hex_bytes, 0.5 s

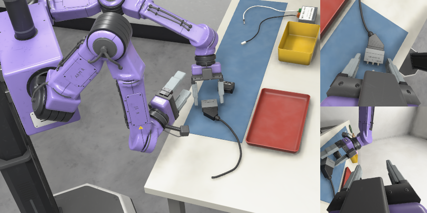R -31 967 1131, 57 -18 80, -12 -98 -13, 72. L 47 1148 1255, 1 87 -49, -100 0 -3, 74. Camera 1168, -7 68 73, 99 10 0

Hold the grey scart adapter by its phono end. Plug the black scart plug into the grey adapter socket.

8008008008008008003C099E80050280080080036D
